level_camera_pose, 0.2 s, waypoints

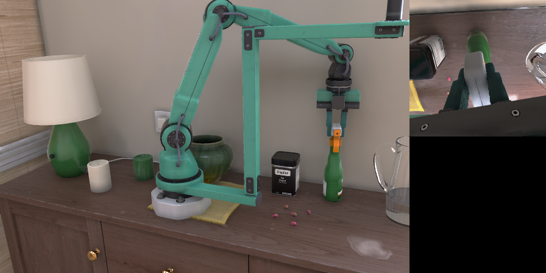R 358 333 1047, 0 100 0, 96 0 -26, 24. Camera 1332, -1 30 95, 100 5 0
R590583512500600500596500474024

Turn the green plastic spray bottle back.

R590583512500600500596500474045
